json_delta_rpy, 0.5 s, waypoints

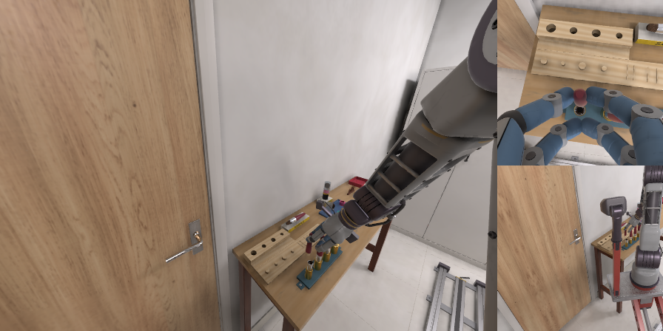R 729 -32 175, 34 37 -87, 74 -68 0, 9, tips 19 -12 146, 18 13 146, -18 7 146, -18 -4 146. Base. Camera 279 191 617, 94 1 -34, 1 -100 0

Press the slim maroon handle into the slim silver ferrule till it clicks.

{"arm": {"position": {"x": -4.0, "y": -0.1, "z": -14.0}, "rotation": {"roll": -0.1, "pitch": 0.2, "yaw": 0.0}, "grip": 0.00, "thumb": {"thumb_x": 0.0, "thumb_y": 7.1, "thumb_z": -3.1}, "index": {"index_x": 0.0, "index_y": -11.0, "index_z": -4.4}, "middle": {"middle_x": 0.0, "middle_y": -11.0, "middle_z": -5.0}, "ring": {"ring_x": 0.0, "ring_y": 11.0, "ring_z": -5.7}}, "base": {"forward": 0.1, "left": -0.1, "turn_left": 0.0}}
